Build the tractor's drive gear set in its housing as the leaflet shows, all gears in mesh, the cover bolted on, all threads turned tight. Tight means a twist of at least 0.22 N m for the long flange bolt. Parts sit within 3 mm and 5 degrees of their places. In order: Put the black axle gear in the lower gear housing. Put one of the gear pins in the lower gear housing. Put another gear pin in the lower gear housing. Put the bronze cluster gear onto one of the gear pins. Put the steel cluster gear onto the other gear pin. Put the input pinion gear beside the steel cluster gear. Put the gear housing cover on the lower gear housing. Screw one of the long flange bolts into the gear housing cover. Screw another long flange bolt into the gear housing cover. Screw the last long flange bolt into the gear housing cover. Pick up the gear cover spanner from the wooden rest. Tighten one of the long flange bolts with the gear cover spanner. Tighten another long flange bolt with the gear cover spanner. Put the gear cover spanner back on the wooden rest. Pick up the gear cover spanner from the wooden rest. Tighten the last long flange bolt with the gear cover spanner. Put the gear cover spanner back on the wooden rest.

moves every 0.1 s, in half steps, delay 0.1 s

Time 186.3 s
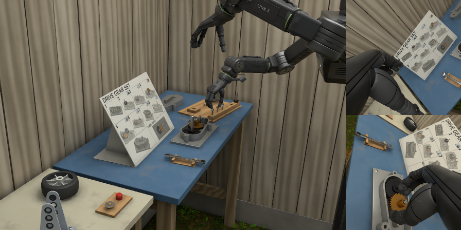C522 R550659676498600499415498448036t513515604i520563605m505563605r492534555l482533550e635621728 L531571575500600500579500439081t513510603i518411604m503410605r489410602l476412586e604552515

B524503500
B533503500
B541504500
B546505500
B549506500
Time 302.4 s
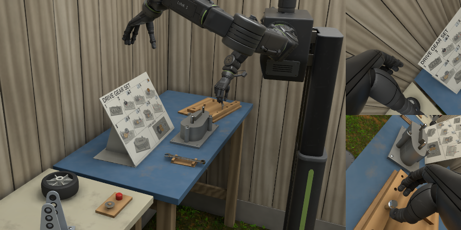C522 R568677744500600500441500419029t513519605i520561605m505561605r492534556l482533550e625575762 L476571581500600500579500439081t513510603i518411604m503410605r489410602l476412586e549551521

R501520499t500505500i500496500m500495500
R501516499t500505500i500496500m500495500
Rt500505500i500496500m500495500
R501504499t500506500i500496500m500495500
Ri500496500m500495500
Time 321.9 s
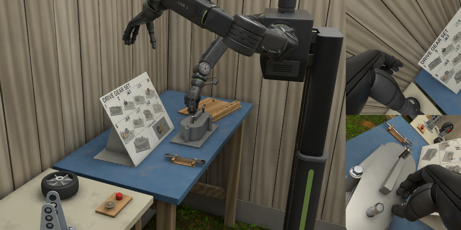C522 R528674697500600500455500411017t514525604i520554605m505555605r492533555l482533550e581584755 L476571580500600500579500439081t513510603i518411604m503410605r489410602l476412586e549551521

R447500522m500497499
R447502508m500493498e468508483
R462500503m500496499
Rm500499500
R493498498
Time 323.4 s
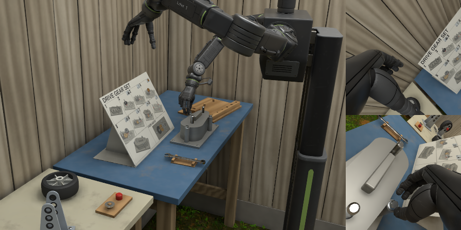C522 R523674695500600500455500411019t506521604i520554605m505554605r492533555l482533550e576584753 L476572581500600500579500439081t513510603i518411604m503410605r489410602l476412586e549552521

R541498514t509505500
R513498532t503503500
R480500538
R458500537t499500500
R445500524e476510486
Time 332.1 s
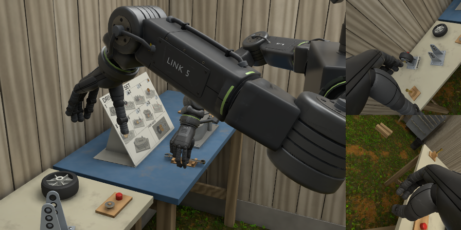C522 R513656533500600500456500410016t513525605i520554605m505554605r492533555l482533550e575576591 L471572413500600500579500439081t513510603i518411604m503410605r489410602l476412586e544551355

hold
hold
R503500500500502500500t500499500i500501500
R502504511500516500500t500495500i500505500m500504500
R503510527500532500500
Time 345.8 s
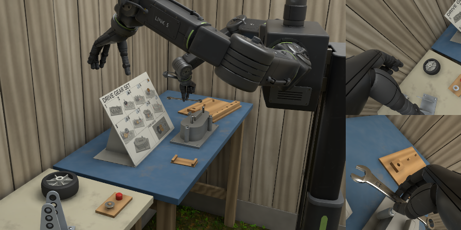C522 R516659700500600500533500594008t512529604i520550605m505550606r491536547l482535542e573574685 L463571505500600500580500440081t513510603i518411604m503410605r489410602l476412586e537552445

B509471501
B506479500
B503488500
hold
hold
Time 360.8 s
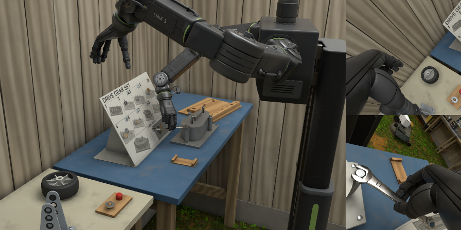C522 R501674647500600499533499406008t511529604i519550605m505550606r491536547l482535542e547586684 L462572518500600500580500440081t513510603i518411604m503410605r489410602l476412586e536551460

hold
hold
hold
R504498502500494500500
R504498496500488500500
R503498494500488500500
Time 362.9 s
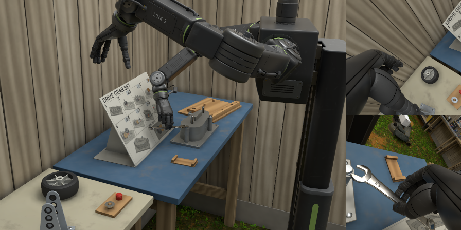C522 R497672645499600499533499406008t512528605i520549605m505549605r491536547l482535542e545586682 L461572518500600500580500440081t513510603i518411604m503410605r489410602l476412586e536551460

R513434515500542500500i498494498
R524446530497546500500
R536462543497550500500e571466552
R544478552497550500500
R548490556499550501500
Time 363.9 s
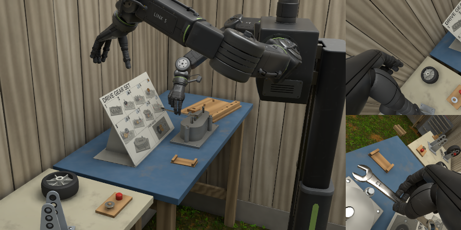C522 R510661661498600499471499404008t513528605i519550605m505549605r491536547l482535542e572576700 L462571518500600500580500440081t513510603i518411604m503410605r489410602l476412586e536551460

R549504561500550500500t500517494i499493498
R548504559500550500500
R549504558500550500500
R549504558500550500500
R549502558500550500500
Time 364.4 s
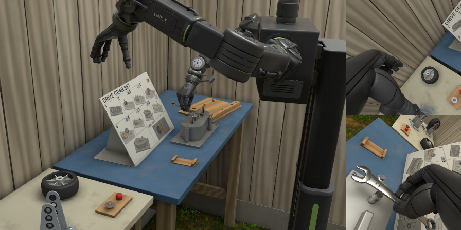C522 R519662673498600500440498420008t512528605i519550605m505549605r491536547l482535542e590575703 L462571518500600500580500440081t513510603i518411604m503410605r489410602l476412586e535551460

R548502559499550501500
R548504559499550501500
R549504558500550500500
R551504559500550500500
R551502559500550500500
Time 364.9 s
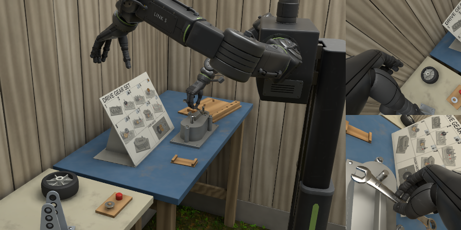C522 R529663685498600500416498445008t512528605i519550605m505549605r491536547l482535542e604574703 L462571518500600500580500440081t513510603i518411604m503410605r489410602l476412586e535551460

R548502559500550500500
R548504559500550500500
R548504559500550500500
R549504561500550500500m499492497
R549504561500550500500
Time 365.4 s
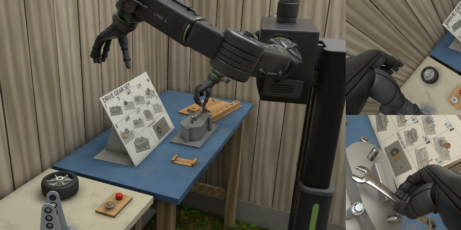C522 R538664697498600500403498477008t512528605i519550605m505549605r491536547l482535542e616572701 L462571519500600500580500440081t513510603i518411604m503410605r489410602l476412586e535551460

R548504559501550501500
R548508559501548501500
R545516553501544501500
R539528546500538500500
R525540531500526500500
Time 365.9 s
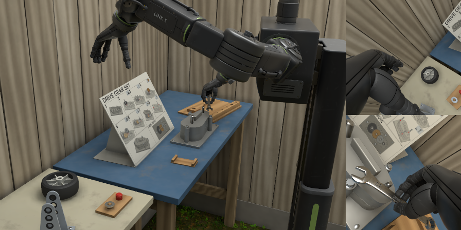C522 R547667708498600501400498509008t511529604i519550605m505550606r491536547l482535542e623571698 L462571518500600500580500440081t513510603i518411604m503410605r489410602l476412586e535551460

R515542516
R505532506
hold
hold
Rt502517494m500490495
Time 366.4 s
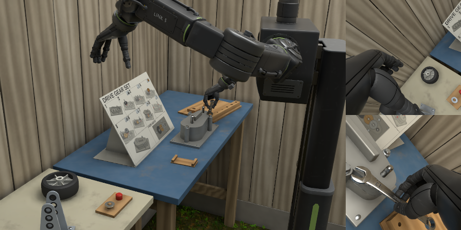C522 R549673712498600501402498518008t511529604i519550605m505550606r491536547l482535542e625577698 L462571519500600500580500440081t513510603i518411604m503410605r489410602l476412586e535551460

hold
hold
hold
hold
hold
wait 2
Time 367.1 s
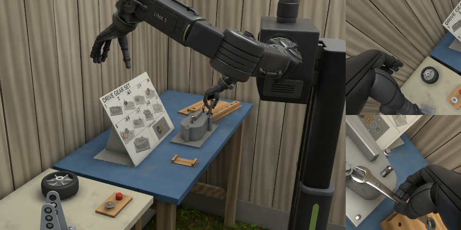C522 R549673712498600502402498518008t511529604i519550605m505549606r491536547l482535542e625577697 L462571519500600500580500440081t513510603i518411604m503410605r489410602l476412586e535551460

R503500494497502503500
R503500494496502504500
R505500493493502504500
R506500495493502504500
R506500495
R503500494
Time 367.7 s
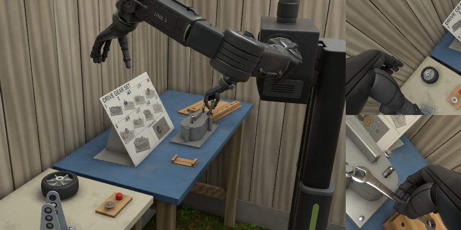C522 R550674711496600498402496519008t511529604i519550605m505549606r491536547l482535542e624577698 L462571519500600500580500440081t513510603i518411604m503410605r489410602l476412586e535551460

R503500494
R502498493
R502498493
R502498493
R500498492
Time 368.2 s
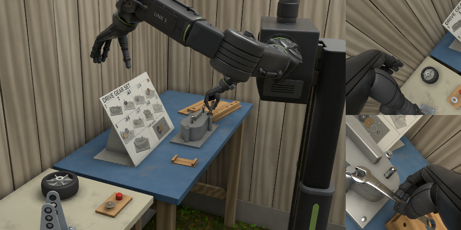C522 R550674710496600497402496519008t511529604i519550605m505549606r491536547l482535542e625577697 L462571519500600500580500440081t513510603i518411604m503410605r489410602l476412586e535551460

R502498490
R502500490
R503500492
hold
R503498494
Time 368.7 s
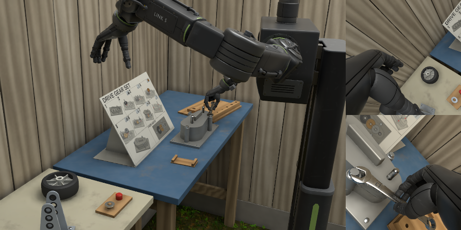C522 R550674708496600497402496519008t511529604i519550605m505549606r491536547l482535542e626578697 L462571519500600500580500440081t513510603i518411604m503410605r489410602l476412586e535551460

Rt503517494i499492497m500491496
hold
hold
R500498494e499496501
R502498490e500498500
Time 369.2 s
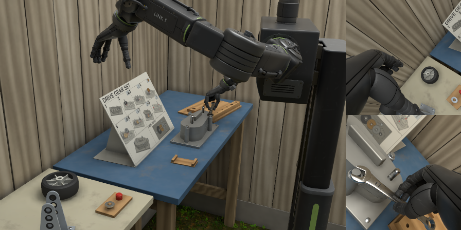C522 R550674708496600497402496519008t512528605i520550605m506549605r491536547l482535542e627579696 L462571519500600500580500440081t513510603i518411604m503410605r489410602l476412586e535551460

R502498487e499496501
R505498488500504500500e506500497
R513500488500516500500e512500495
R522500488500528500500e517498492
R528498489500540500500e523496490
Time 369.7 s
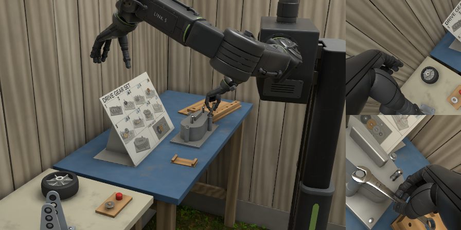C522 R551674706496600498403497523008t512528604i520550605m506549606r491536547l482535542e627578696 L462571519500600500580500440081t513510603i518411604m503410605r489410602l476412586e535551460

R529496487500546503500e520498490
R529496485500548503500e517494492
R529496482501546501500e506492497
R525498483500540500500e499492501
R518498484500534500500e497494503
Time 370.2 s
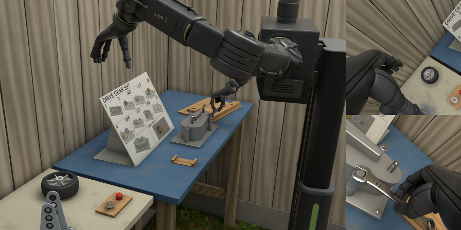C522 R556674704495600499413496549008t512529604i520550605m506549606r491536547l482535542e631578694 L462571519500600500580500440081t513510603i518411604m503410605r489410602l476412586e535551460

R516498485500528500500e491492505
R515498487500526500500e491494505
R515496484500524500500e485490508
R514496485500524500500e485492508
Re487494506
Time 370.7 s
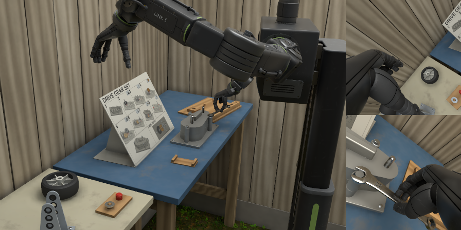C522 R559674702495600500425496566008t512529604i520550605m506550606r491536547l482535542e630576695 L462571519500600500580500440081t513510603i518411604m503410605r489410602l476412586e535551460

R506498492500510500500
hold
hold
hold
hold
R499500499500492500500t504516494m499490495e491492505
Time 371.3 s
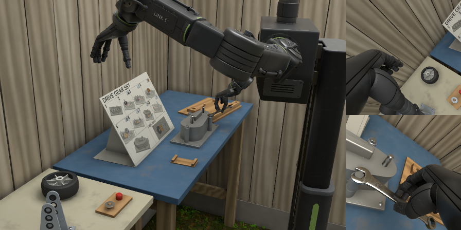C522 R560674702495600501430496571008t512529604i520550605m506550606r491536547l482535542e629575696 L462571519500600500580500440081t513510603i518411604m503410605r489410602l476412586e535551460

R496500501500484500500e485488508
R496500504500484500500
R498498507
R502498511e496488504
R508496515e497486503
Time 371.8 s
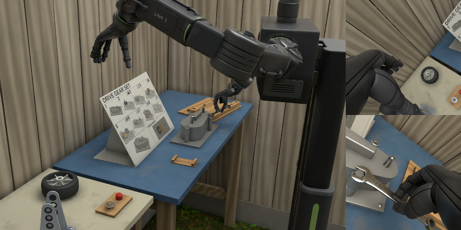C522 R559674703495600500425496566008t513529605i520550605m506549605r491536547l482535542e627574697 L462571519500600500580500440081t513510603i518411604m503410605r489410602l476412586e535551460

R512496519e499488501
R513494521e503486500
R511496515
hold
hold
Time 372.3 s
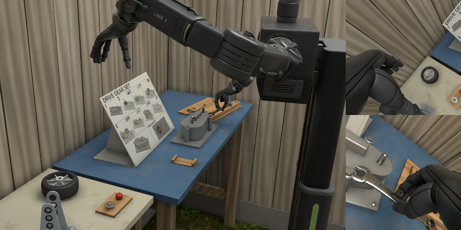C522 R561673706495600500425496565008t513528605i520550605m506549605r491536547l482535542e627571697 L462571519500600500580500440081t513510603i518411604m503410605r489410602l476412586e535551460

hold
hold
R503482500
R503466500e512476495 Le500500500
R501458499
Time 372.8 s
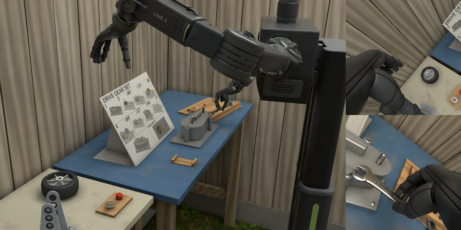C522 R561672706495600500425496566008t514528605i520550605m506549605r491536547l482535542e627571697 L462571519500600500580500440081t513510603i518411604m503410605r489410602l476412586e535551460

R501460499
R501472499t501517494i499493498m499492497
hold
hold
hold
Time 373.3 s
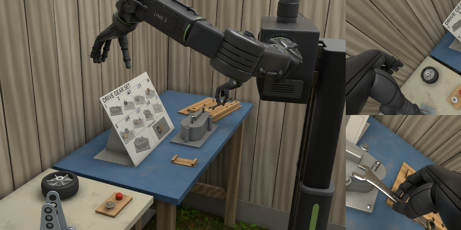C522 R561666706495600500425496566008t513529605i520550606m505549606r491536547l482535542e630567695 L462571518500600500580500440081t513510603i518411604m503410605r489410602l476412586e535551460

hold
R501498499
B498505500
B496513500
B493522500
Rt500517494i499492497 B490531500
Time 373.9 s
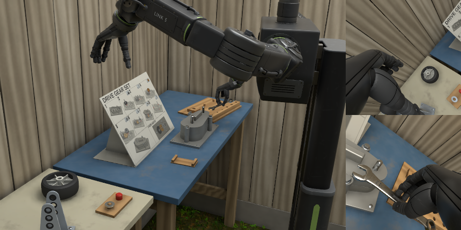C522 R561667705495600500425496566008t513529605i520550606m505549606r491536547l482535542e631567693 L462571517500600500580500440081t513510603i518411604m503410605r489410602l476412586e536551457

B487540500
B485547500
B483553500
B482558500
B481562499
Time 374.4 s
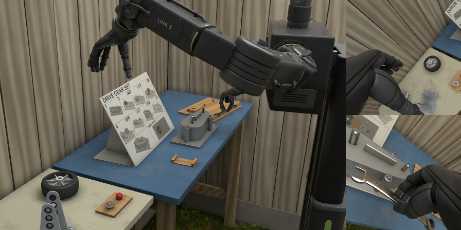C522 R564666683495600500425496566008t512529605i520550605m505550606r491536547l482535542e633566669 L464571496500600500580500440081t513510603i518411604m503410605r489410602l476412586e539551434

B479564499
B479565500
B479565500
B480563500
B481560500
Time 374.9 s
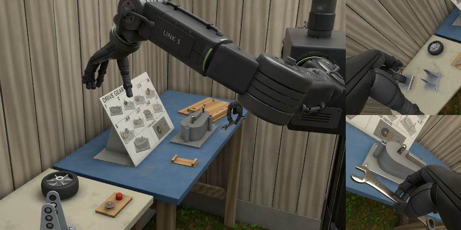C522 R568666644495600500425496566008t512529605i520550605m505550606r491536547l482535542e637567633 L469571457500600500580500440081t513510603i518411604m503410605r489410602l476412586e542551398

B482555500
B484550500
B486543500
B488536500
B491527500
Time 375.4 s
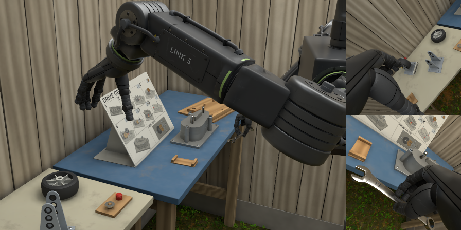C522 R572666614495600500425496566008t512529605i520550605m505550606r491536547l482535542e641567603 L472572426500600500580500440081t513510603i518411604m503410605r489410602l476412586e545551368

B494518500
B497509500
hold
hold
hold
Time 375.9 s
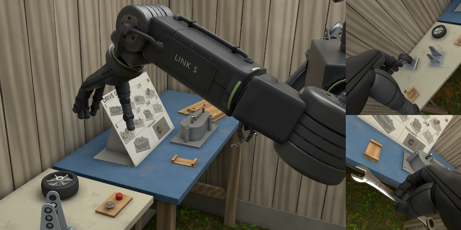C522 R573666605495600500425496566008t512529605i520550605m505550606r491536547l482535542e642567594 L473572417500600500580500440081t513510603i518411604m503410605r489410602l476412586e546551359

hold
hold
hold
hold
hold
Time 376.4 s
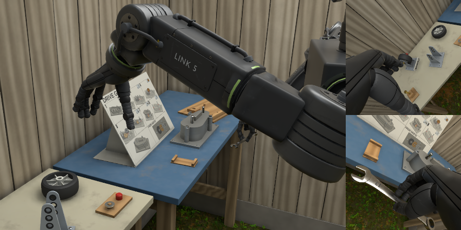C522 R573666605495600500425496566008t512529605i520550605m505550606r491536547l482535542e642567594 L473571417500600500580500440081t513510603i518411604m503410605r489410602l476412586e547551359

R479506503500514500500
R456512505499528501500t503517494m499491495
R436518507499540501500
R427520506499546501500
R423520507499548501500
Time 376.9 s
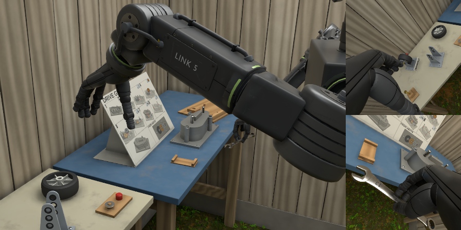C522 R567668606494600500433496574008t513528605i520550605m505549605r491536547l482535542e636569597 L473571418500600500580500440081t513510603i518411604m503410605r489410602l476412586e547551359

R423520507499550501500
R423520507500550503500
R422520506500550500500
R422520506500548500500t501517494m500492497
R422522506500548500500
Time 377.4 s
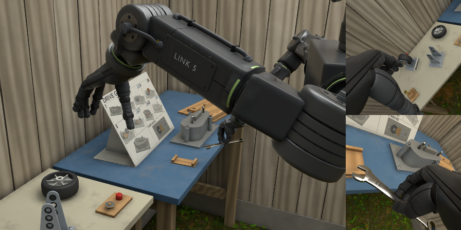C522 R552672608494600501461497592008t513528605i520550605m505549605r491536547l482535542e615576602 L473571418500600500580500440081t513510603i518411604m503410605r489410602l476412586e547551359

R420522507499550501500
R420522507500550503500
R420520507500550503500
R422520506499550501500
R422520506499548501500
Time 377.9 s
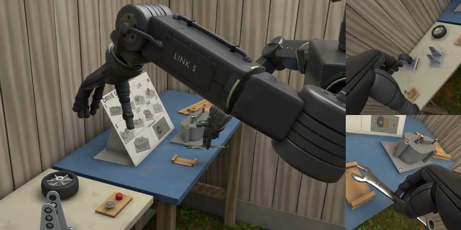C522 R536677610493600502494498600008t513529605i520550605m505549606r491536547l482535542e593582600 L473571418500600500580500440081t513510603i518411604m503410605r489410602l476412586e547551359

R422522506499548501500
R423524507499548501500e401538450
R429528505500544503500e407540444
R446532503501532501500
R467534500
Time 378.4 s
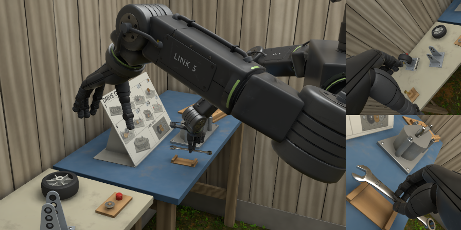C522 R522682612494600502524499597008t513529605i520550605m505549606r491536547l482535542e574590592 L473571418500600500580500440081t513510603i518411604m503410605r489410602l476412586e547551359

R486526499
hold
hold
hold
R503500500
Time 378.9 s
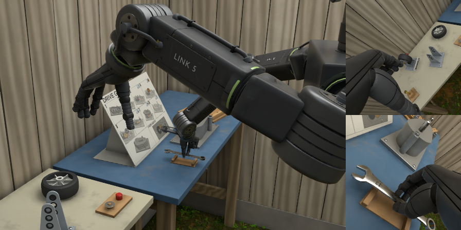C522 R516687612494600504534499594008t513529605i520550605m505549606r491536547l482535542e568594587 L473571418500600500580500440081t513510603i518411604m503410605r489410602l476412586e547551359

hold
hold
R504504499500498500500
R504510499500496500500
R504514499500494500500t500517494i498492497
R504516499500494500500
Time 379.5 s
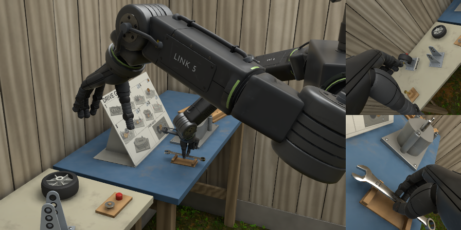C522 R516688612494600504533498594008t513529605i520550605m505549606r491536547l482535542e568595586 L473571418500600500580500440081t513510603i518411604m503410605r489410602l476412586e547551359

R504514499
R501510499
R501506499
hold
hold
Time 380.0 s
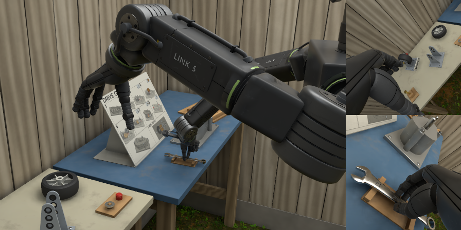C522 R516691612494600504531498595008t511529604i520550605m505550606r491536547l482535542e568596586 L473571418500600500580500440081t513510603i518411604m503410605r489410602l476412586e547551359

hold
Rt501513496i499494498m500493497
R503496500t500504499i500498499m500498499
Rt500499500i500501500m500501500
R503494500t500499500i500502500m500501500
Rt500499500i500502500m500502500
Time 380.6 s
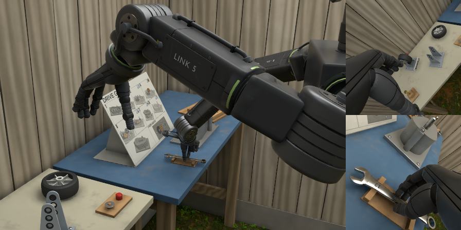C522 R516691612494600504531498595011t511527605i520551605m505551606r491536547l482535542e568596586 L473571418500600500580500440081t513510603i518411604m503410605r489410602l476412586e547551359

R501494499t500498500i500503500m500502500
R501488499t500495499i500506500m500506499r500499501l500499501
R501482499t501494499i500506500m500507499r500498503l501498502
R503476500t501495500r500499505l500499503
R503474500r500499504l500499503
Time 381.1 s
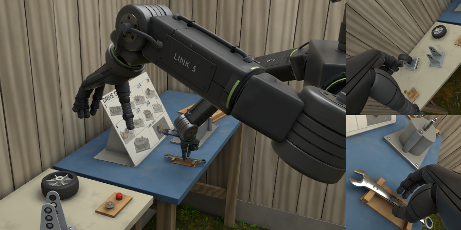C522 R516689612494600504531498595023t512522604i520557605m505558605r491534549l482534544e568595586 L473571418500600500580500440081t513510603i518411604m503410605r489410602l476412586e547551359

R503480500l500499505
Rr500500502
Rr500500502
hold
Rr500500502l501500501
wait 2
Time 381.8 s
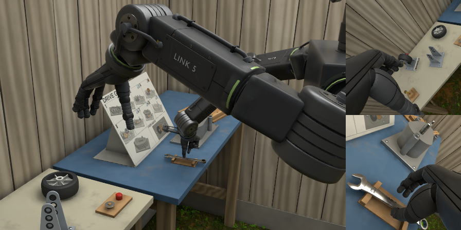C522 R517686612494600504531498595026t512520605i520558605m505559605r492534554l482532550e569593588 L473571418500600500580500440081t513510603i518411604m503410605r489410602l476412586e547551359

R500500500495504494500r500500501
R497500500492506488500
R496500498492506488500
hold
hold
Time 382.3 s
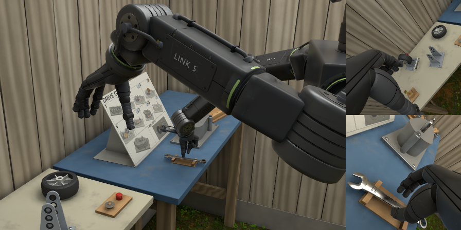C522 R516687612498600501533500594026t512520605i520558605m505559605r492534555l482533550e567594586 L473571418500600500580500440081t513510603i518411604m503410605r489410602l476412586e547551359

hold
hold
R504508499500494500500
R504516499500488500500
R504522499501486499500
R504522499501488499500
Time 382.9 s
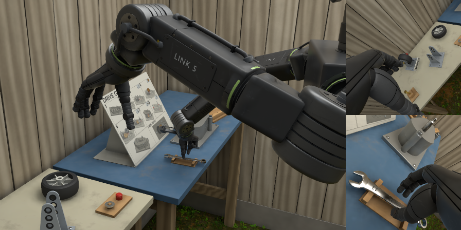C522 R516688611500600500532500595026t512520605i520558605m505559605r492534555l482533550e567595586 L473571418500600500580500440081t513510603i518411604m503410605r489410602l476412586e547551359

R503520500
R503516500
hold
hold
hold
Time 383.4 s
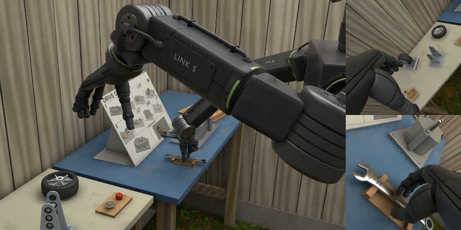C522 R516692611501600500527500596026t512520605i520558605m505559605r492534555l482533550e567597584 L473571418500600500580500440081t513510603i518411604m503410605r489410602l476412586e547551359

hold
R503498497499500501500t501506500i500496500m500495500
hold
Ri500496500m500495500
Rt500505500i500495500m500495500
Rt500504500m500495500
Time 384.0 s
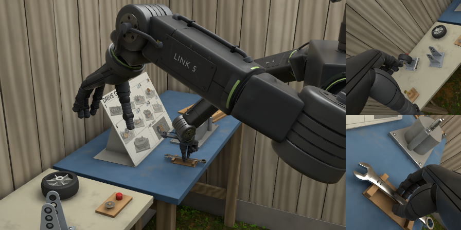C522 R516692611500600500527500596016t513525605i520554605m505554605r492534555l482533550e567597585 L473571418500600500580500440081t513510603i518411604m503410605r489410602l476412586e547551359

Rt500505500i500495500m500495500
Rt500502500i500499500m500499500
Rt500506498i499498499m500498499r500500499l500500499
Rt501511496i499496498m500496497r500500497l500500498
Ri499495498
